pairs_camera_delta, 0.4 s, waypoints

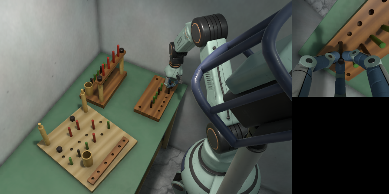R 134 -69 1466, -7 62 78, -97 -21 8, 6, tips 0 -10 146, 10 6 146, -10 5 146. Camera 1207, 7 -62 -78

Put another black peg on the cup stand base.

position x=+0 y=+3 z=+3 grip=-6 thumb thumb_x=+0 thumb_y=+14 thumb_z=-8 index index_x=-19 index_y=-11 index_z=-13 middle middle_x=+19 middle_y=-11 middle_z=-13
